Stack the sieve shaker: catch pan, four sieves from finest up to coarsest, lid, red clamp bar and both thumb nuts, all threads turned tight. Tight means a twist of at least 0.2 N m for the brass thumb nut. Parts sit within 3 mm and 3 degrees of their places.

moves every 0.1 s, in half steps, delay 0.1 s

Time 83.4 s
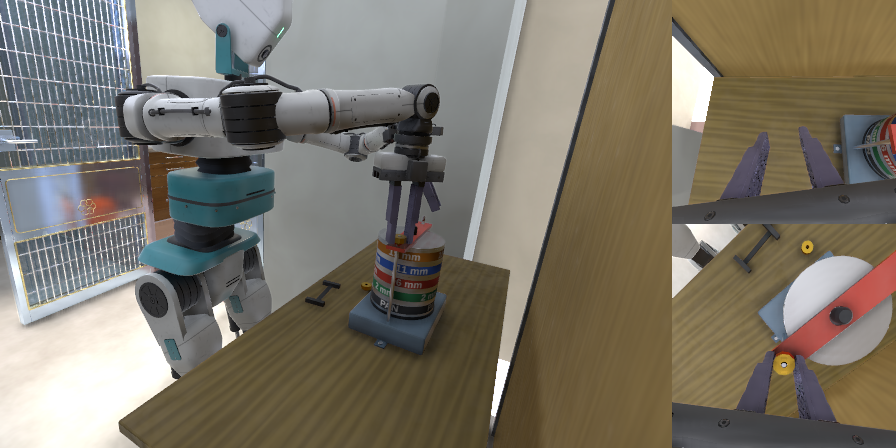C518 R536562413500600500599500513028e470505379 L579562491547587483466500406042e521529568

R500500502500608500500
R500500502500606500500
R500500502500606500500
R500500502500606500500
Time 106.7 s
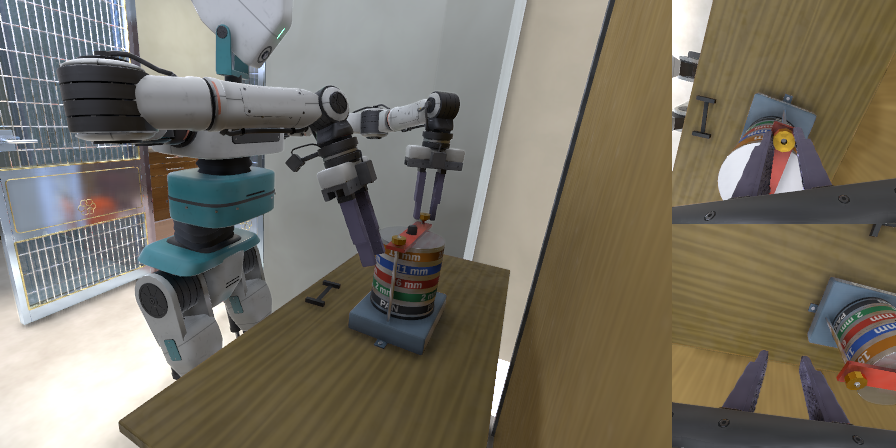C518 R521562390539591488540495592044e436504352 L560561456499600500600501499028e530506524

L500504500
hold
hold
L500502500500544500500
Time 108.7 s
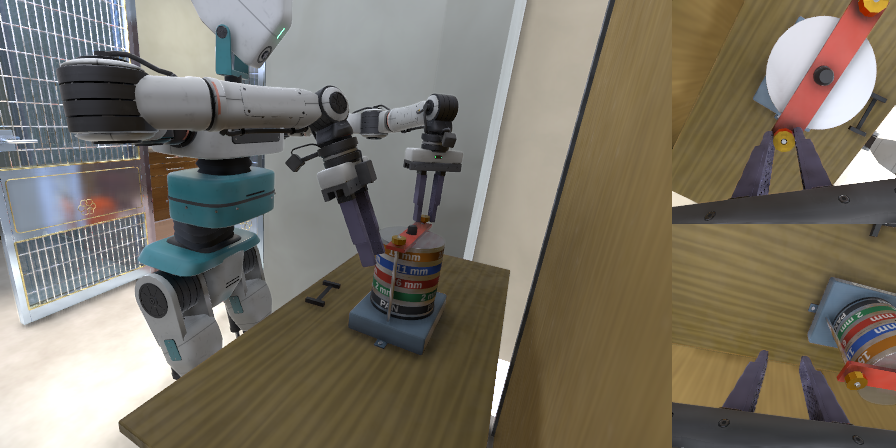C518 R521562390539591488540495592044e436504352 L560562455501600500400500492028e530506524

L501502504500606502500
L501502504500606502500
L501502504500606502500
L501502504500606502500
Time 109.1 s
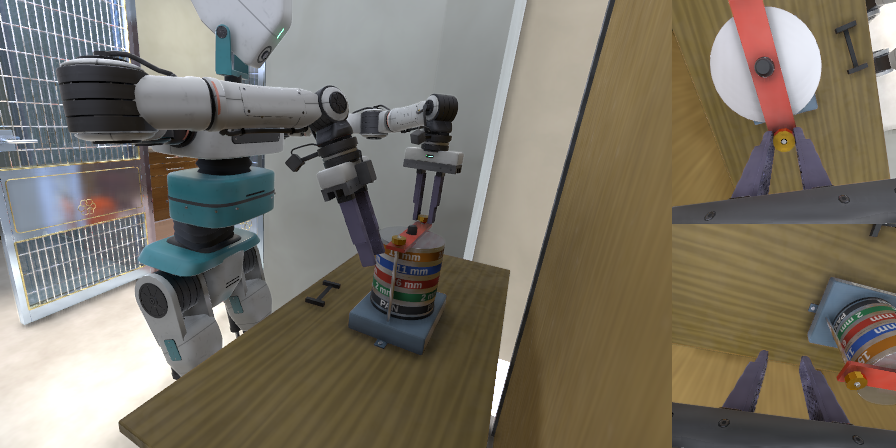C518 R521562390539591488540495592044e436504352 L559562455500600500425500566028e530506524

L501502504500606502500
L500502502500606500500
L502502502500606500500
L502502502500608500500
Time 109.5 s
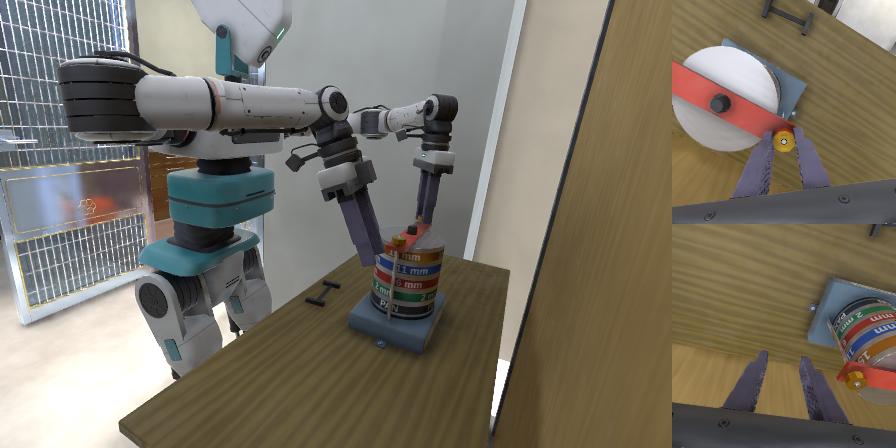C518 R521562390539591488540495592044e436504352 L559562456500600499496501600028e530506524

L502502502500608500500
L502502502500606500500
L502502502500598500500
L502502502500562500500
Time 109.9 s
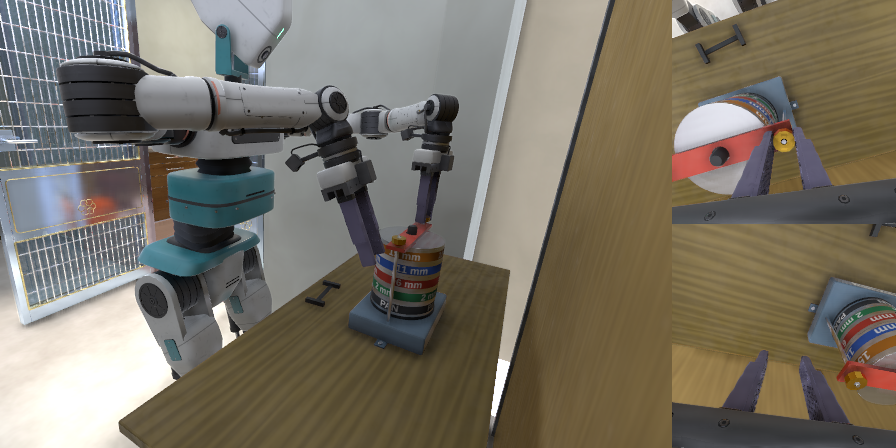C518 R521562390539591488540495592044e436504352 L559562456499600500569501573028e530506524

L502502500500522500500
L500502500500504500500
hold
hold
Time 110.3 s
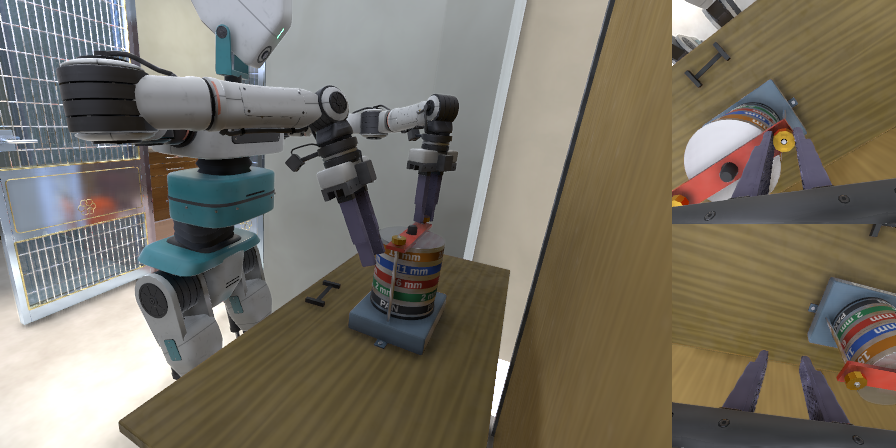C518 R521562390539591488540495592044e436504352 L559562456499600500581501558028e530506524

L502502500500498500510
hold
L502502500500500500500
hold
hold
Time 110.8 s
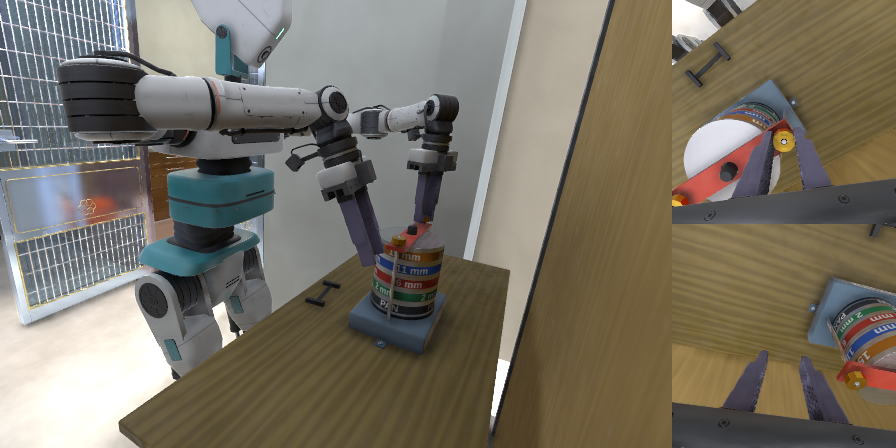C518 R521562390539591488540495592044e436504352 L559562456499600500581501559028e530506524

hold
L498500500500492500500
L498500500500456500500
L500500500500416500500
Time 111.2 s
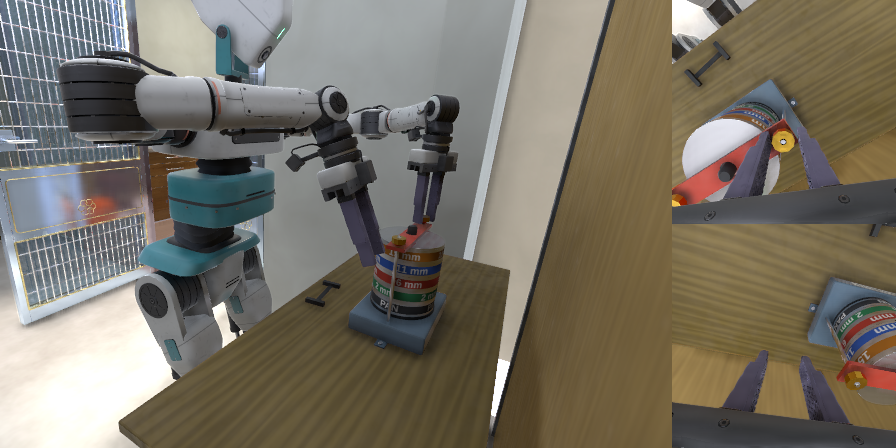C518 R521562390539591488540495592044e436504352 L560562456499600500580501560038e530506524

L500500500500396500500
L500500500500392500500
L500498500500394500500
L500498500500394500500
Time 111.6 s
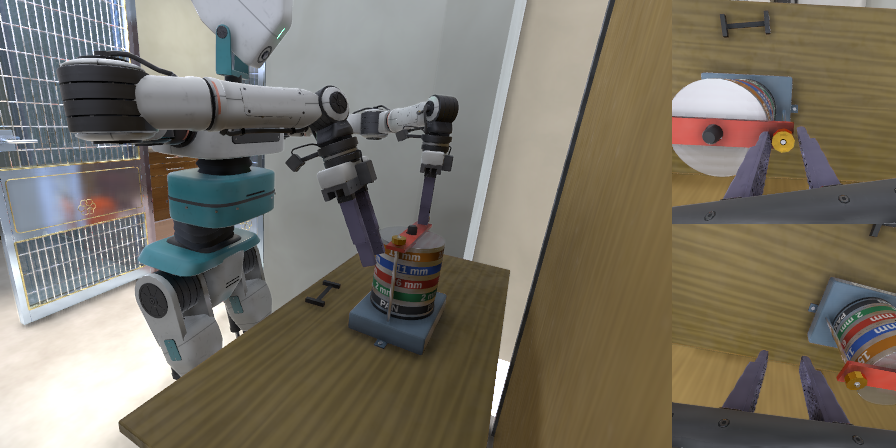C518 R521562390539591488540495592044e436504352 L560562456500600500521500598038e530506524

L500500500500392502500
L500500500500392502500
L500500500500394500500
L500500500500394500500
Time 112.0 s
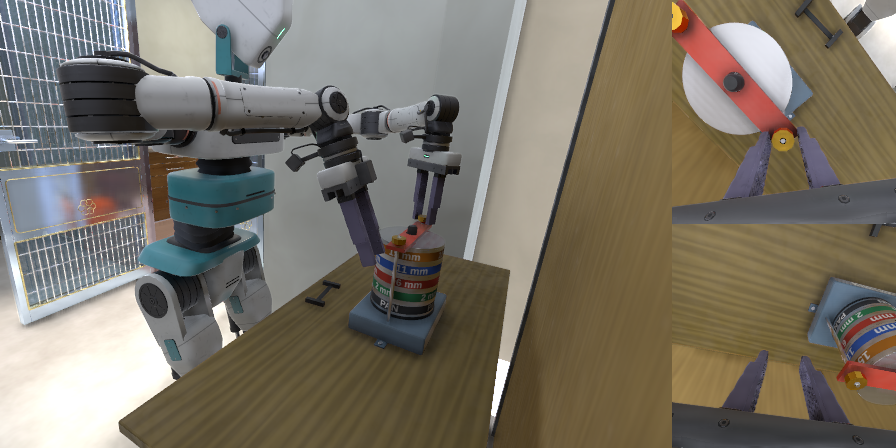C518 R521562390539591488540495592044e436504352 L560562456499600500444500583038e530506524

L500500500500394500500
L500500500500394500500
L500500500500392500500
L500500500500392502500
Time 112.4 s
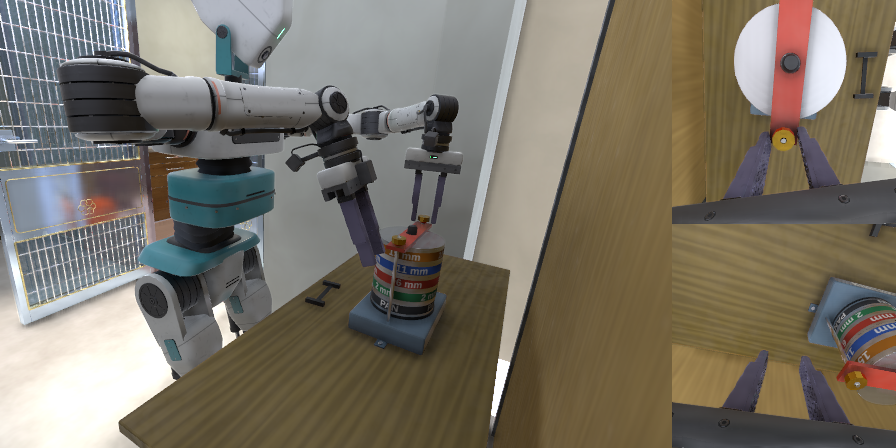C518 R521562390539591488540495592044e436504352 L560562456500600500401500517038e530506524

L500500500500394502500
L500500500502394500500
L500500500502394500500
L500500498500392500500
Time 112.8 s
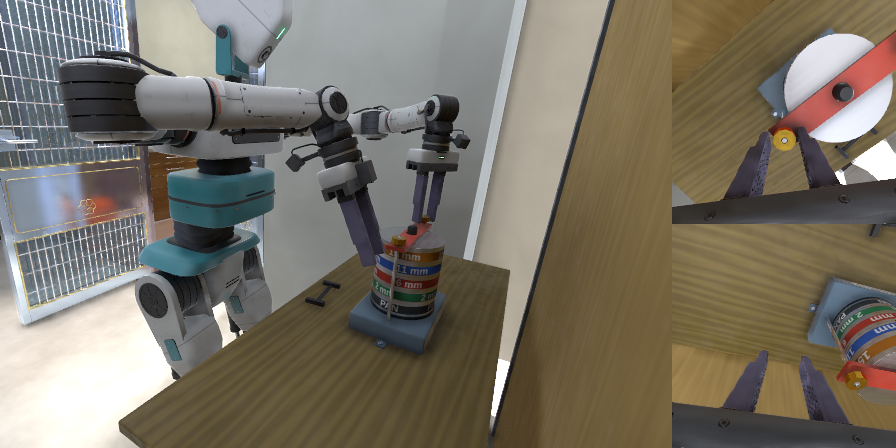C518 R521562390539591488540495592044e436504352 L560562456499600500420499440038e530506524

L500500500500392500500
L500500500500394500500
L500500500500394500500
L500500500500394500500
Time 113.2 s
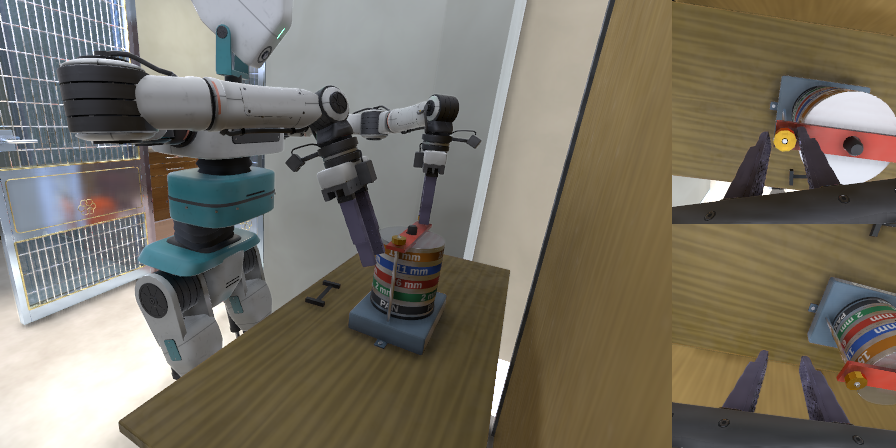C518 R521562390539591488540495592044e436504352 L560562456500600500488500401038e530507524

L500500500500394500500
L500500500500392502500
L500500500502392502500
L500500500502394502500
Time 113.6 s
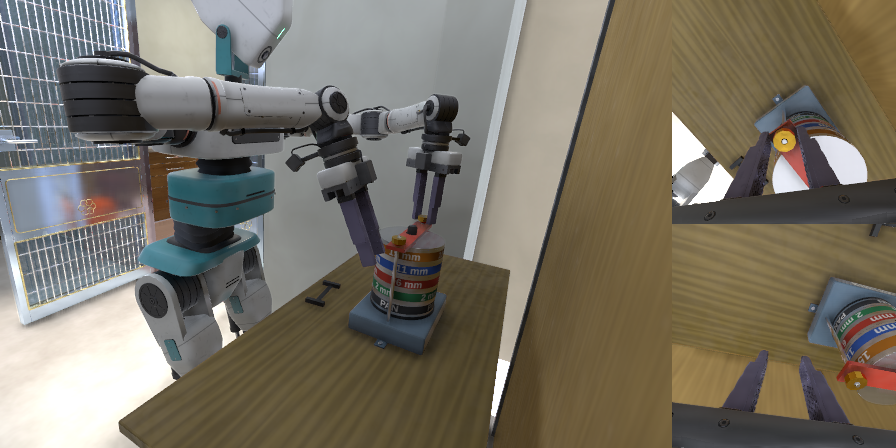C518 R521562390539591488540495592044e436504352 L560562456500600499563500423038e530507524

L500500500500394500500
L500500500500400500500
L500500500500438500500
L500500500500478500500
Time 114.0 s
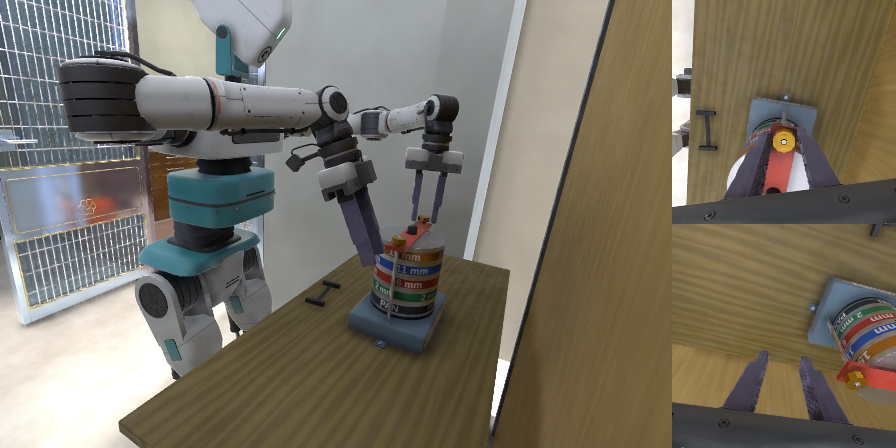C518 R521562390539591488540495592044e436504352 L560562456500600499600500490038e530507524

hold
hold
L500500500500500500462
hold
hold
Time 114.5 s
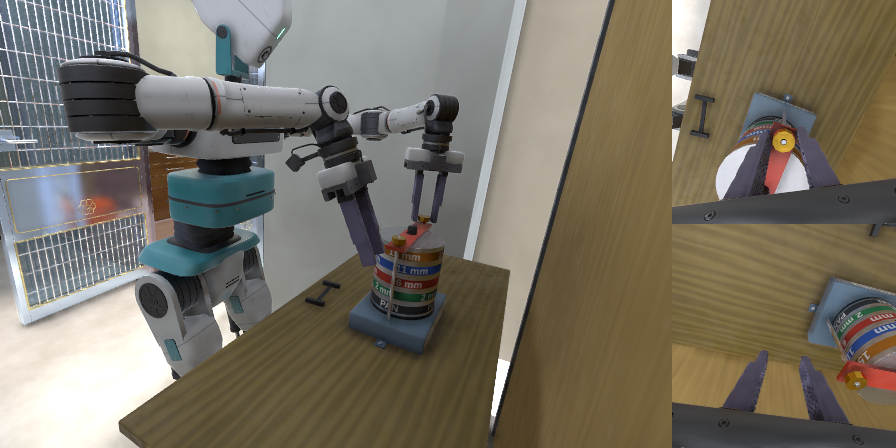C518 R521562390539591488540495592044e436504352 L560562456500600499600500500038e530507524

hold
L500500500500508500500
L500500500500546500500
L500500500500586500500
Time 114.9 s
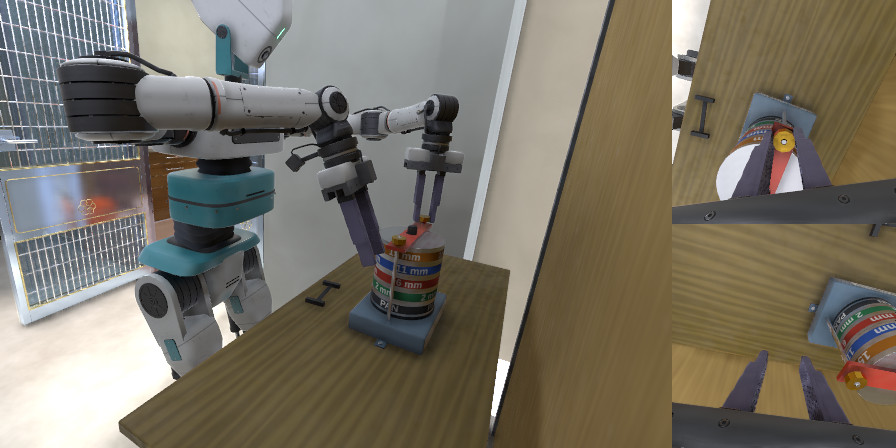C518 R521562390539591488540495592044e436504352 L560562456500600499600500498028e530507524

L500500500500604500500
L500500500500606500500
L500500500500606500500
L498500500500608500500
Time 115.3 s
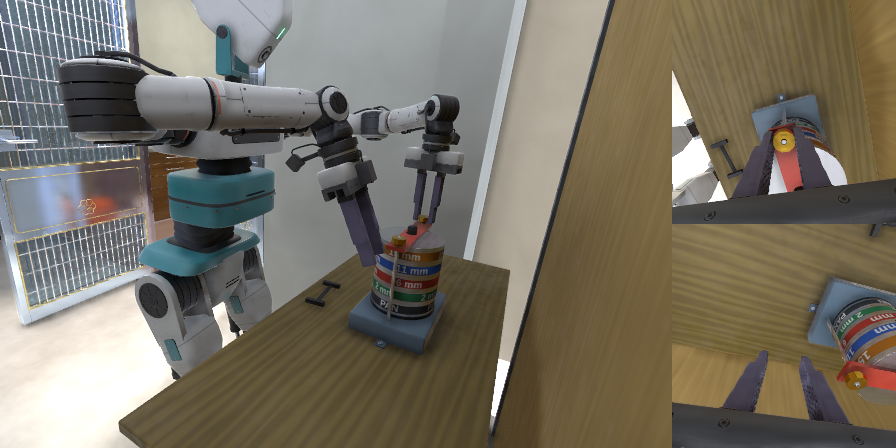C518 R521562390539591488540495592044e436504352 L560562456499600500574500433028e530507524

L498500500498608500500
L498500500498608500500
L498500500498606500500
L498500502498606500500
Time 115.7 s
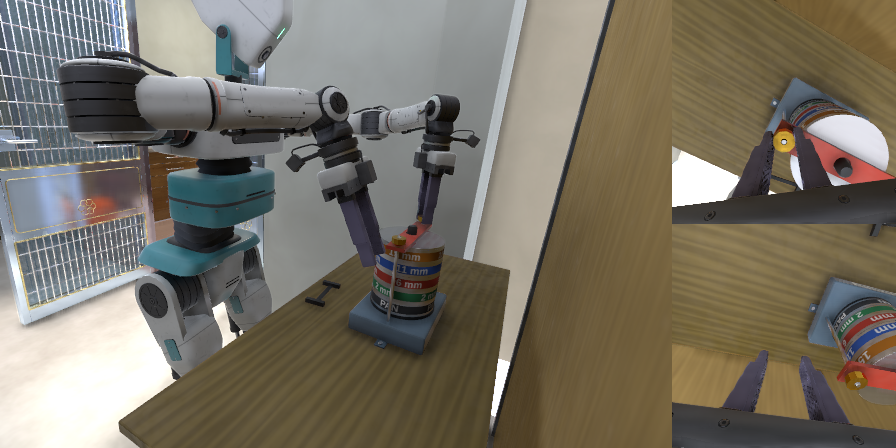C518 R521562390539591488540495592044e436504352 L560562456499600500502500400028e530506524

L498500502498608500500
L498500502498608500500
L498500502498608500500
L498500502498606500500
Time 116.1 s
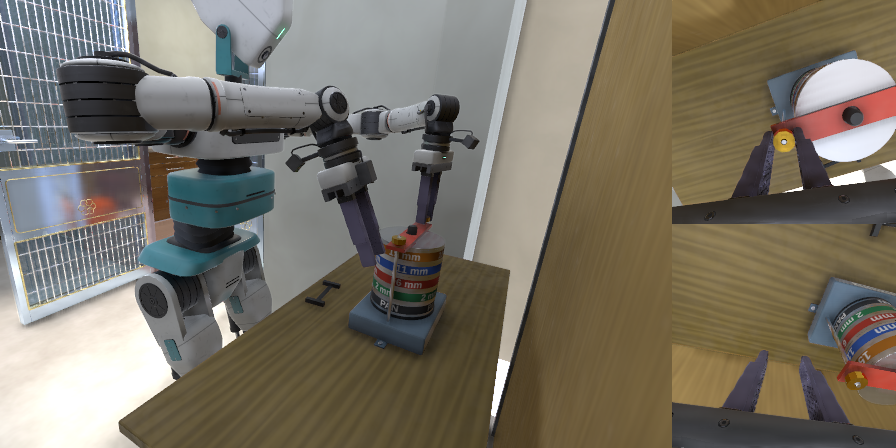C518 R521562390539591488540495592044e436504352 L560562455500600500429500429028e530506523

L498500502498606500500
L499500504498608500500
L501500504498608502500
L501500504498606502500
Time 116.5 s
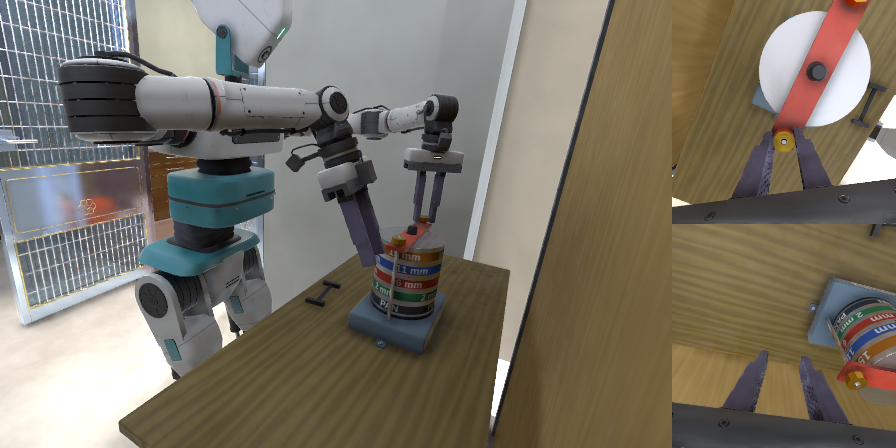C518 R521562390539591488540495592044e436504352 L560562455500600500400500503028e530506524

L501500504498606502500
L501500504500606502500
L501500504500606500500
L501500504500606500500
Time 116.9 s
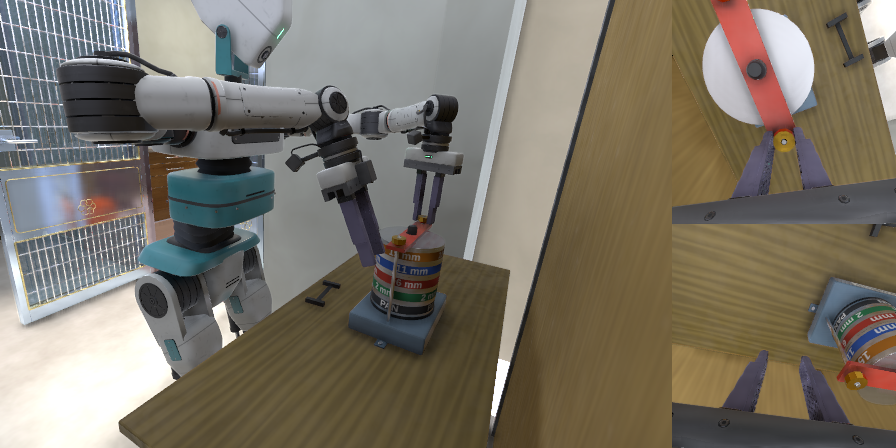C518 R521562390539591488540495592044e436504352 L559562455500600500433500574028e530506524

L503500504500608502500
L502500502500608500500
L502500502500606500500
L502500502500606500500
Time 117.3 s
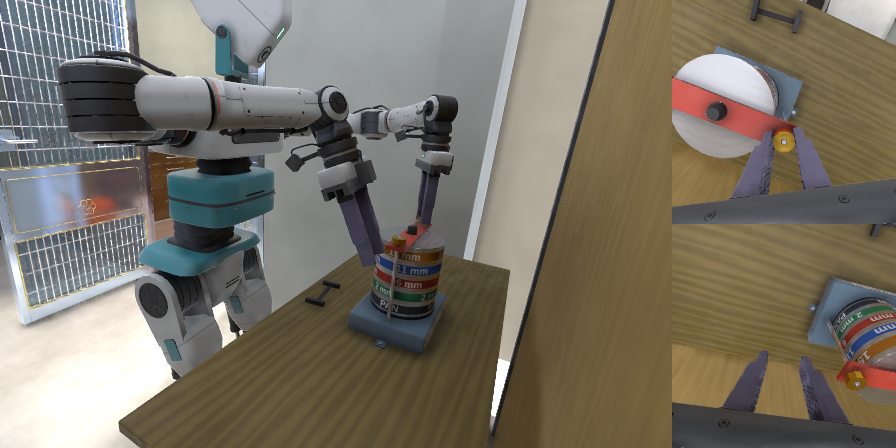C518 R521562390539591488540495592044e436504352 L559562456500600500507500600028e530506524

L502500502500608500500
L502500502500600500500
L502500500500562500500
L502500500500522500500
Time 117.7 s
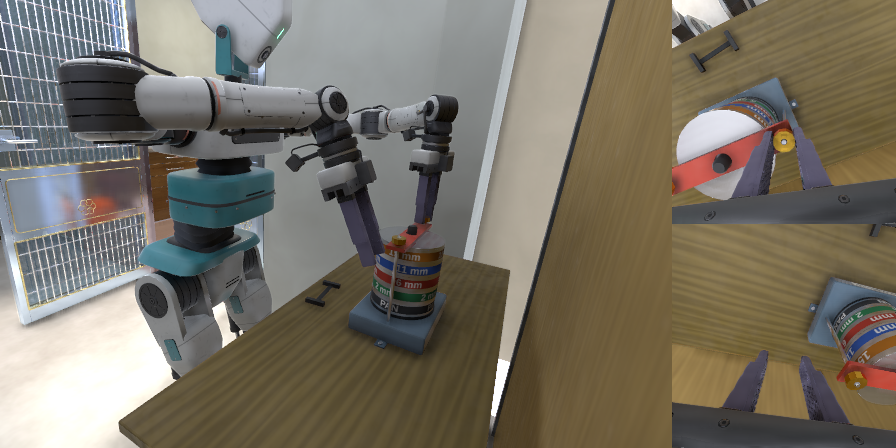C518 R521562390539591488540495592044e436504352 L559562456500600500576500565028e530506524

hold
hold
L502500500500498500510
hold
hold
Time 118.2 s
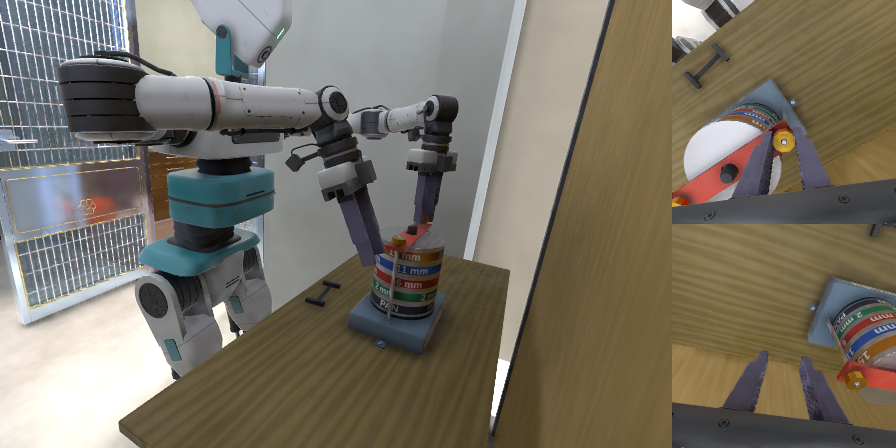C518 R521562390539591488540495592044e436504352 L559562456500600500582500557028e530506524

hold
L498500500500492500500
L498500500500456500500
L500500500500416500500
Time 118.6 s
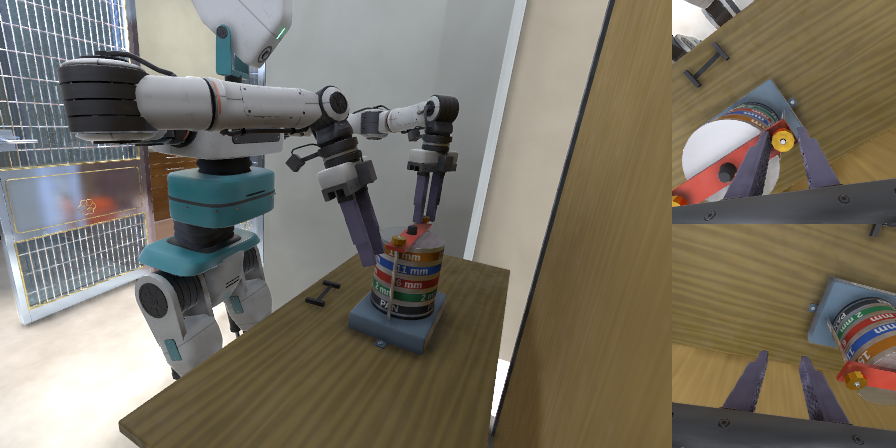C518 R521562390539591488540495592044e436504352 L560562456500600500580500560038e530506524

L500500500500396500500
L500500500500392502500
L500500500500394502500
L500500498500394500500
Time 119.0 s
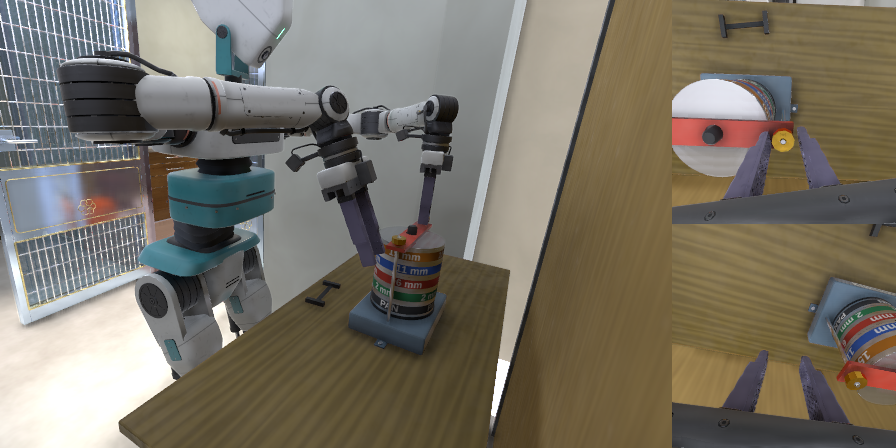C518 R521562390539591488540495592044e436504352 L560562456500600500522500598038e530506524

L500500498500394500500
L500500500500392500500
L500500500500392500500
L500500500500394500500
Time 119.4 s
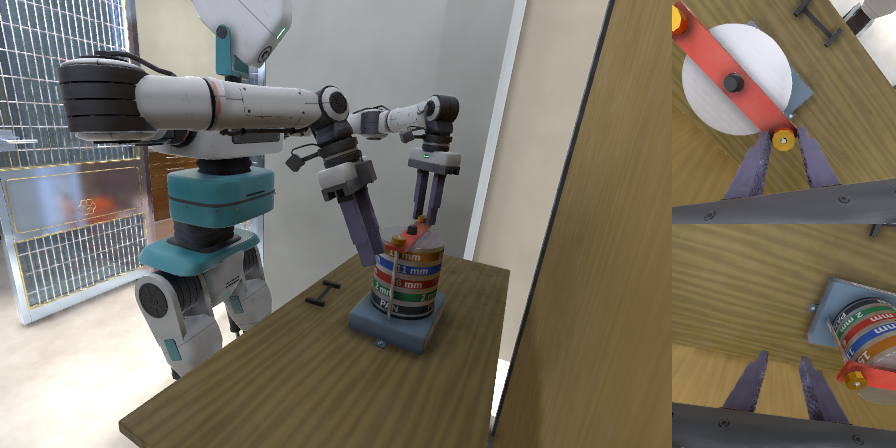C518 R521562390539591488540495592044e436504352 L560562456500600500445500583038e530506524

L500500500500394500500
L500500500500394500500
L500500500500392500500
L500500500500392502500
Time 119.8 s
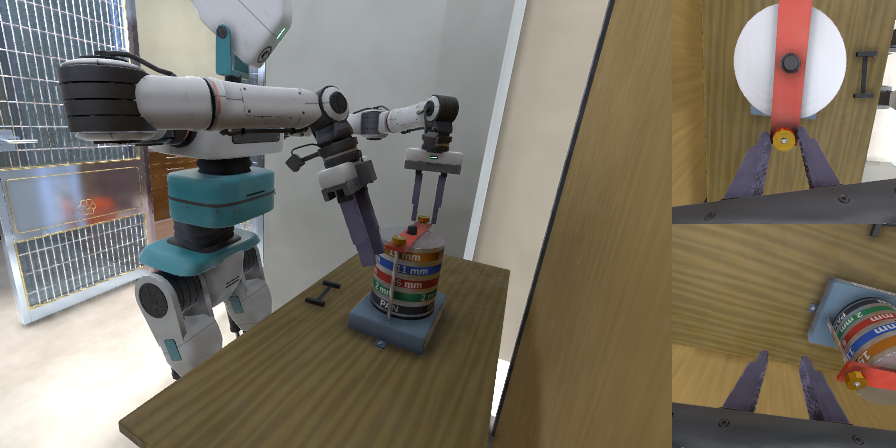C518 R521562390539591488540495592044e436504352 L560562456500600500402500518038e530506524

L500500500500394502500
L500500500500394500500
L498500500502394500500
L500500500500394500500
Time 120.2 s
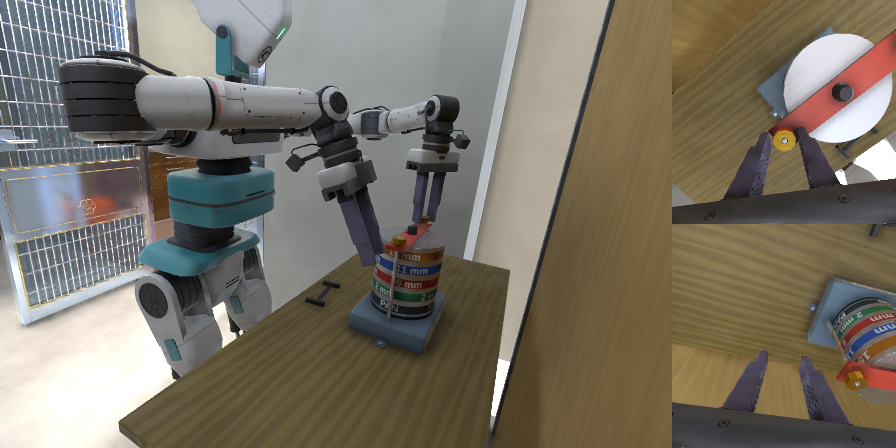C518 R521562390539591488540495592044e436504352 L560562456499600500419499441038e530507524

L500500500500392500500
L500500500500392500500
L500500500502394500500
L500500500502394500500
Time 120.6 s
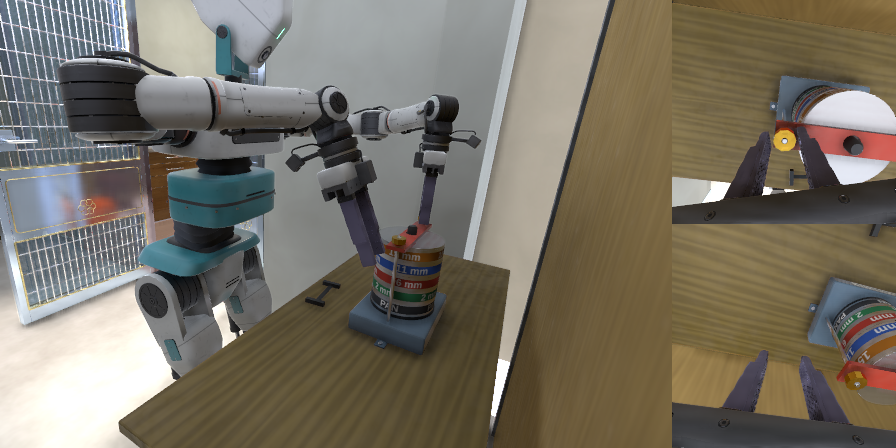C518 R521562390539591488540495592044e436504352 L560562456500600499487499401038e530507524

L500500500500392500500
L500500500500392500500
L500500500500394502500
L500500500500394502500
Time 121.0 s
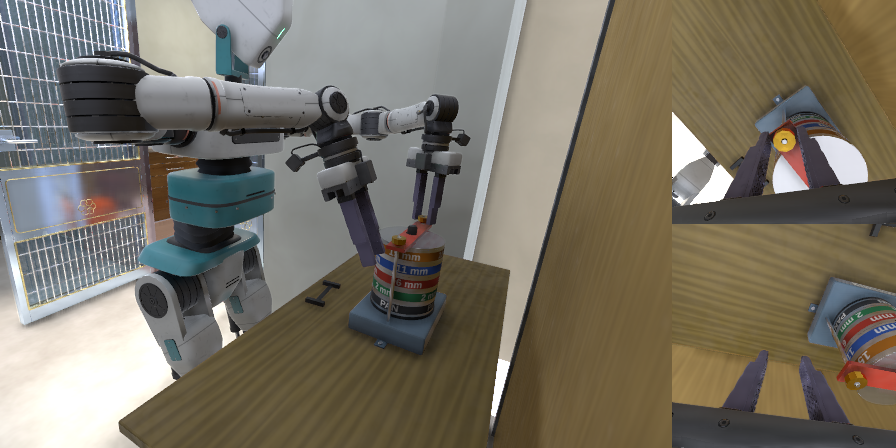C518 R521562390539591488540495592044e436504352 L560562456500600500563500422038e530507524

L500502500500394500500e500494502
L500502500500400500500
L500498500500438500500
L500498500500478500500
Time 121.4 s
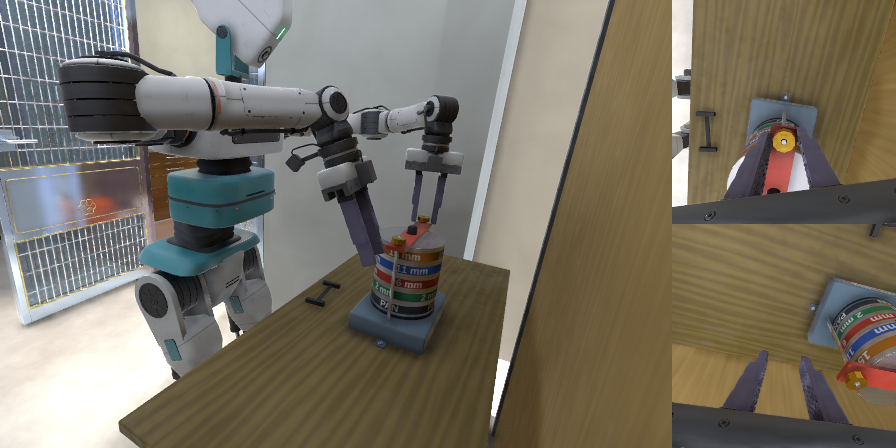C518 R521562390539591488540495592044e436504352 L560562456500600500599500489038e530506524

hold
hold
L500500500500500500462
hold
hold
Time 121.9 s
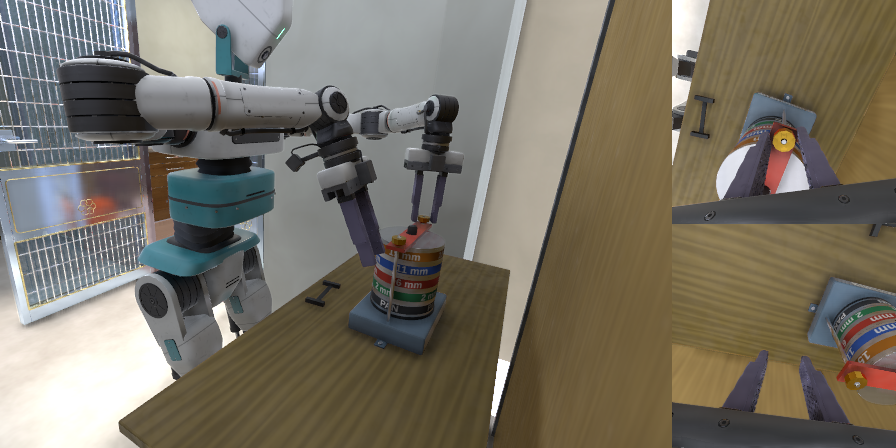C518 R521562390539591488540495592044e436504352 L560562456500600499600500499038e530506524

hold
L500500500500508500500
L500500500500546500500
L500500500500586500500
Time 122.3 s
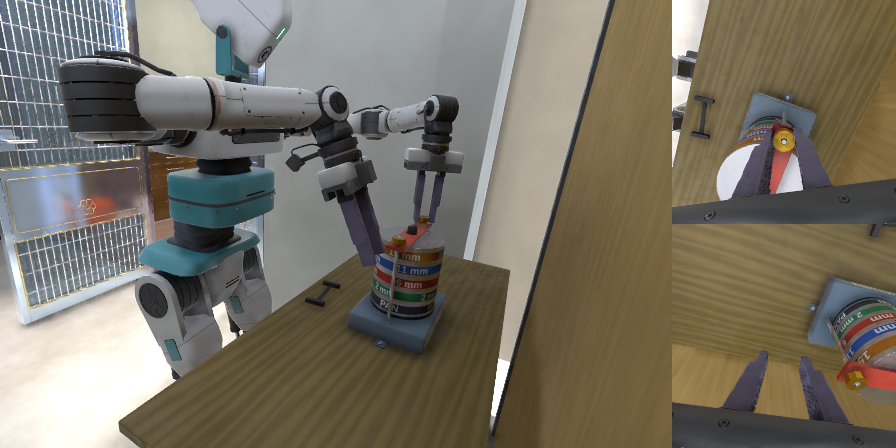C518 R521562390539591488540495592044e436504352 L560562456500600499600500497028e530506524

L500500500500604500500
L500500500500606500500
L500500500500606500500
L500500500500606500500
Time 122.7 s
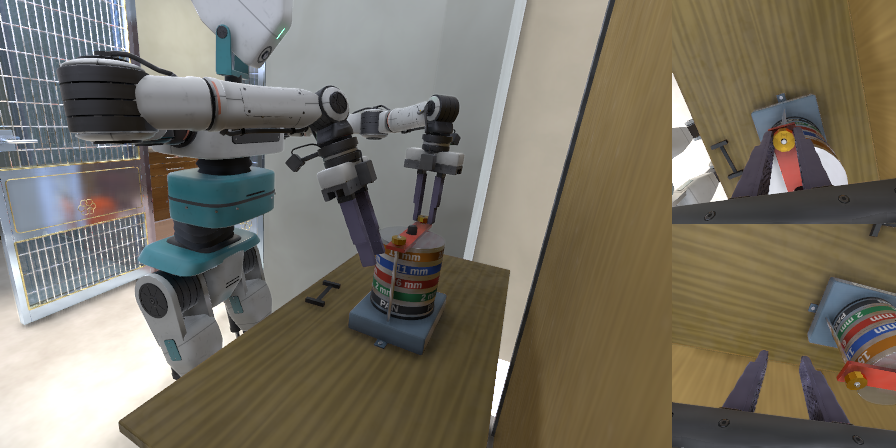C518 R521562390539591488540495592044e436504352 L560562456499600500574500432028e530506524

L500500502498608500500
L500500502498608500500
L500500502500606500500
L498500502498606500500
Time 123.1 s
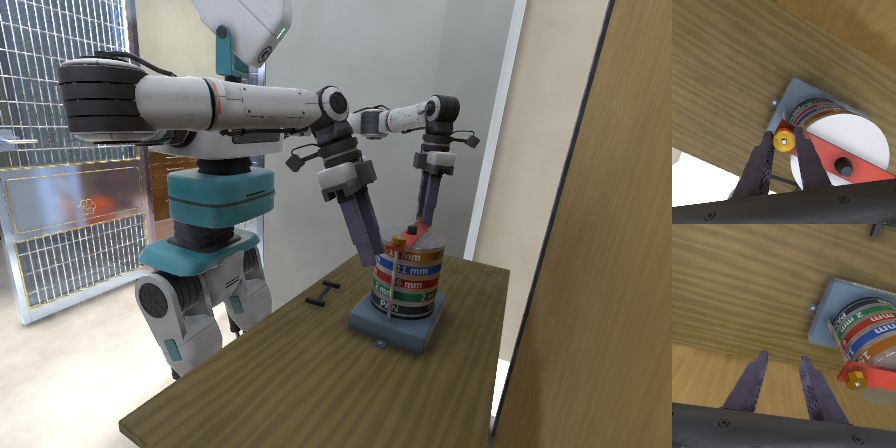C518 R521562390539591488540495592044e436504352 L560562456499600500502500400028e530506524

L498500502498606500500
L498500502498608500500
L500500502498608500500
L500500502498606500500
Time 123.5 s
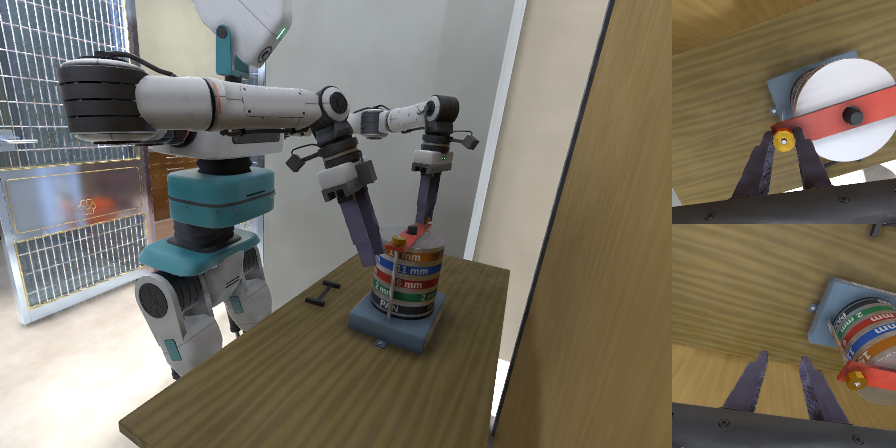C518 R521562390539591488540495592044e436504352 L560562455500600500429500430028e530506524

L500500502498606500500
L500500502498606500500
L500500502498606500500
L500500502498608500500
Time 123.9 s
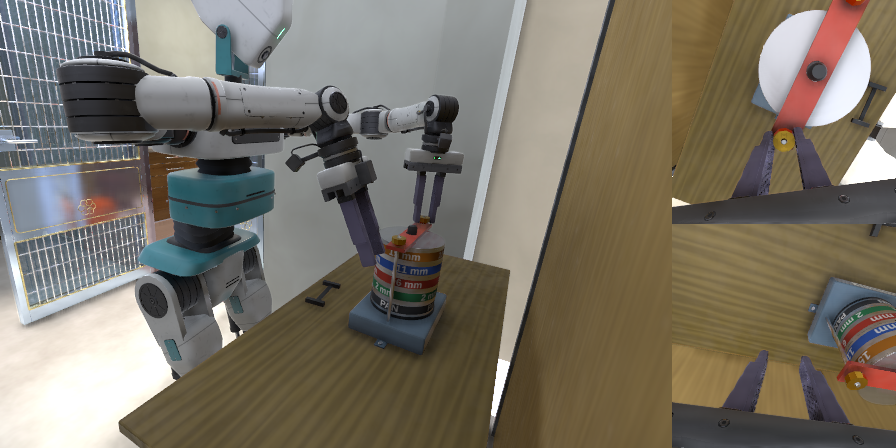C518 R521562390539591488540495592044e436504352 L560562455500600500400500502028e530506524

L500500502498608502500
L500500502498606502500
L500500502498606502500
L500500502498606502500
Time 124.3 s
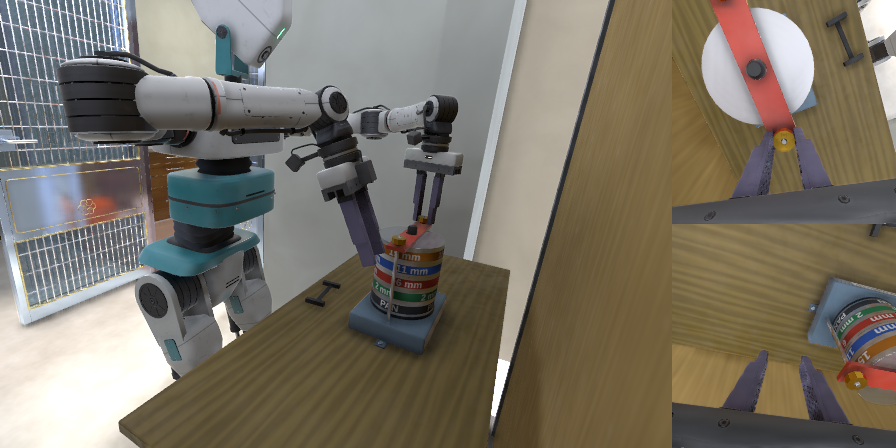C518 R521562390539591488540495592044e436504352 L560562455500600500433500574028e530506524

L500502502498606502500
L500502502500608502500
L500502502500608502500
L500502502500606502500
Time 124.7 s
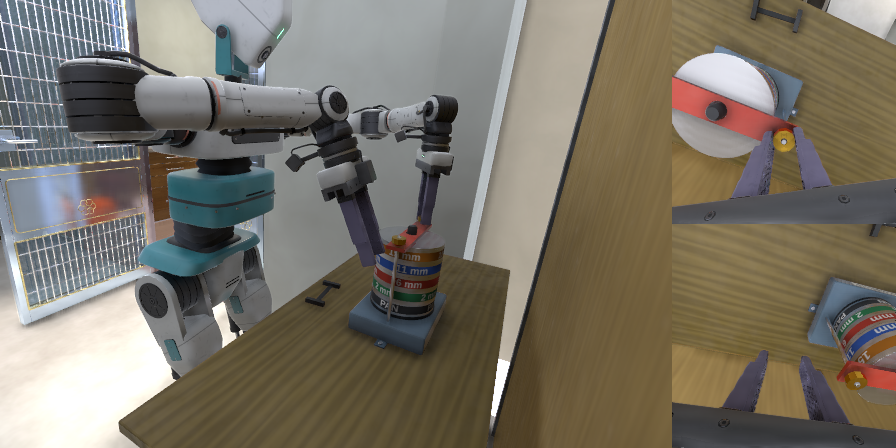C518 R521562390539591488540495592044e436504352 L560562456500600500507500600028e530506524

L500502502500606500500
L500502502500600500500
L500502502500562502500
L500500502500522502500
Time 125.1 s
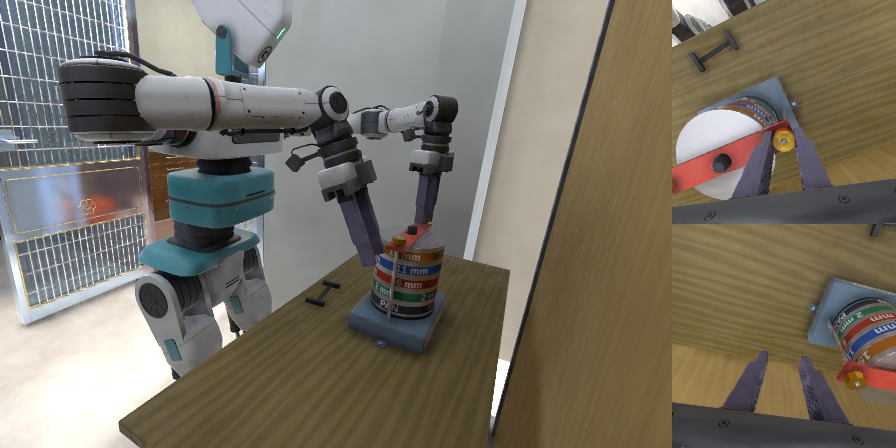C518 R521562390539591488540495592044e436504352 L560562456500600500576500565028e530506524

hold
hold
L500500502500498500510
hold
hold
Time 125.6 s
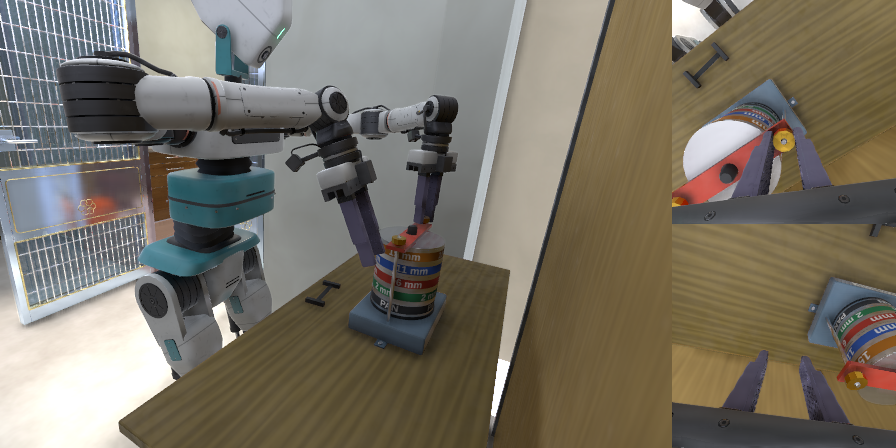C518 R521562390539591488540495592044e436504352 L560562456500600500582500558028e530506524

hold
L500500498500492500500
L500500498500456502500
L500500498500416502500
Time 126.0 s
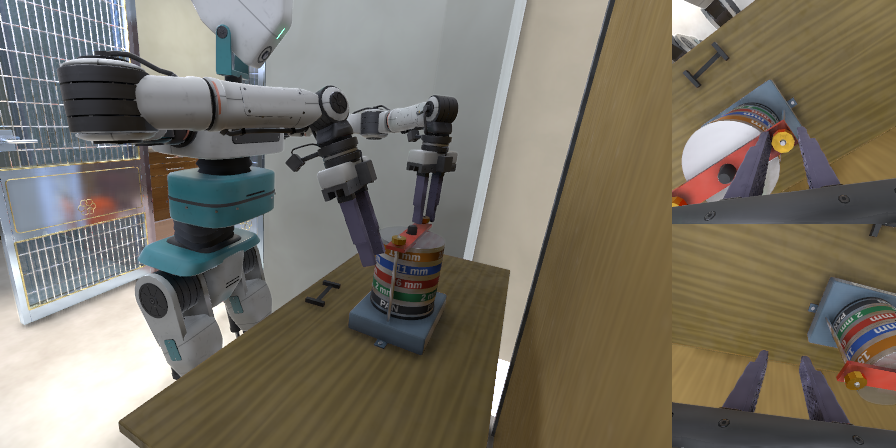C518 R521562390539591488540495592044e436504352 L560562456500600500580500560038e530506524

L500500500500396500500
L500500500500394500500
L500500500500394500500
L500500500500392500500
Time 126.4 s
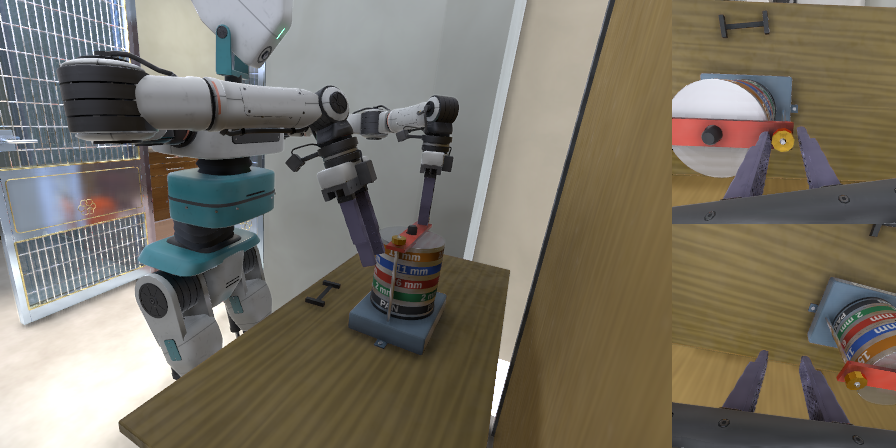C518 R521562390539591488540495592044e436504352 L560562456500600500522500598038e530506524

L500500500500392500500
L500500500500394500500
L500500500500394502500
L500500500500394502500
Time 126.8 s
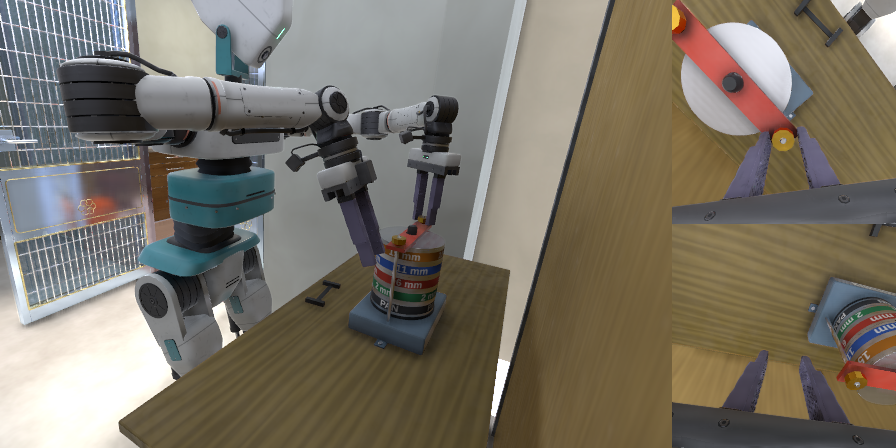C518 R521562390539591488540495592044e436504352 L560562456500600500445500583038e530506524

L500500500500394500500
L500500498500392500500
L500500500500392500500
L500500500502394500500
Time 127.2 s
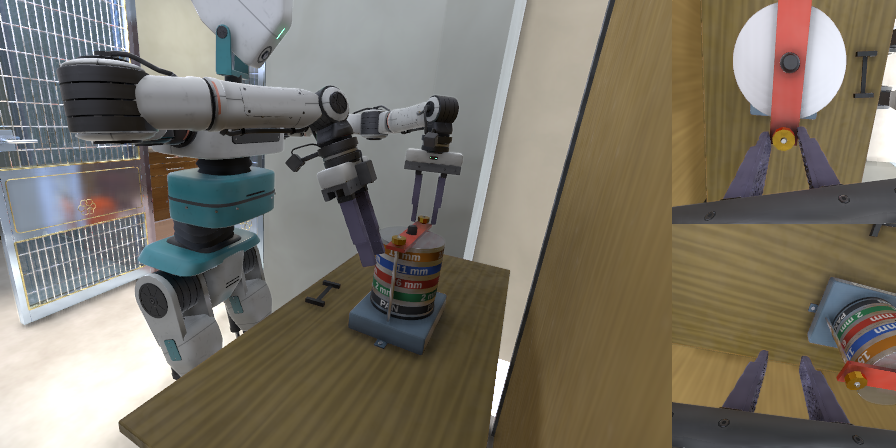C518 R521562390539591488540495592044e436504352 L560562456500600499402500518038e530506524

L500500500502394500500
L500500500500392500500
L500500500500392500500
L500500500500394500500
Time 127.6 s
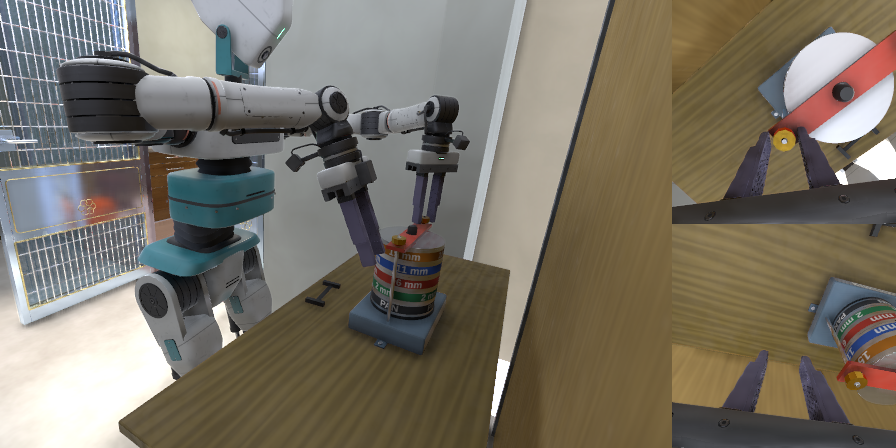C518 R521562390539591488540495592044e436504352 L560562456500600500419500441038e530507524

L500500500500394500500
L500500500500394500500
L500500500500394500500
L500500500500392500500
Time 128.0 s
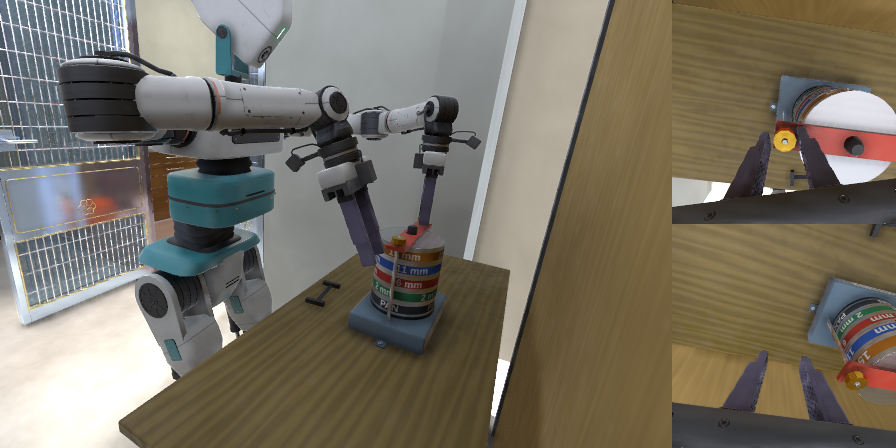C518 R521562390539591488540495592044e436504352 L560562456500600500487500401038e530507524

L500500500500392502500
L500500500500394502500
L500500500500394500500
L498500500502394500500
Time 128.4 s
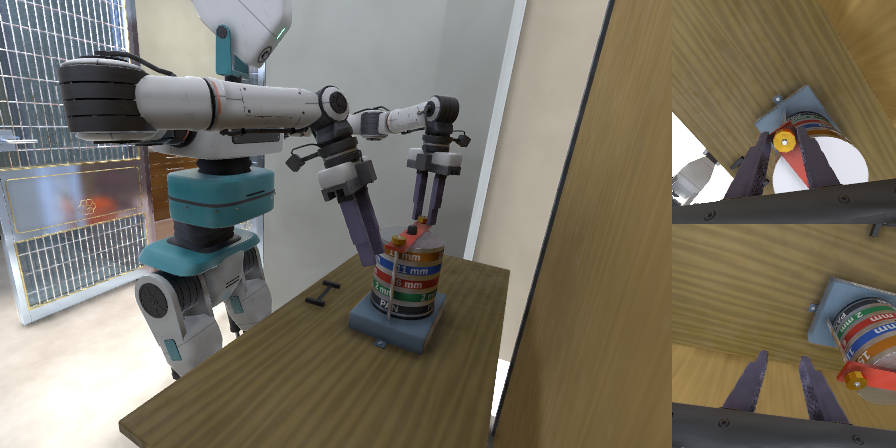C518 R521562390539591488540495592044e436504352 L560562456499600499562500422038e530507524

L500500500502392500500
L500500500500400500500
L500500500500438500500
L500500500500478502500
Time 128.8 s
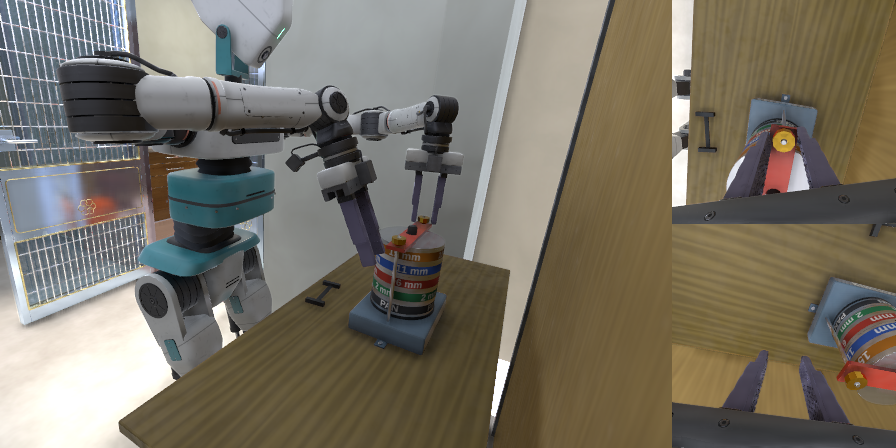C518 R521562390539591488540495592044e436504352 L560562456500600500599500489038e530507524

hold
hold
L500500500500502500462
hold
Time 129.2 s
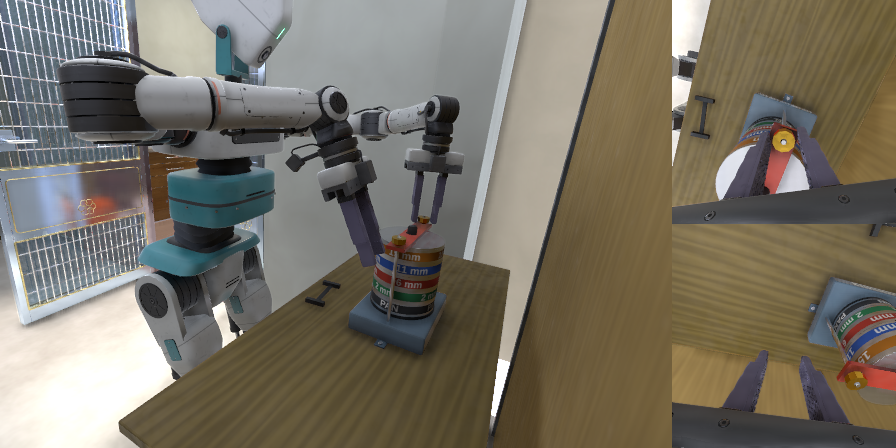C518 R521562390539591488540495592044e436504352 L560562456499600500600501499038e530507524

hold
hold
L500500500500506498500
L500500500500544498500
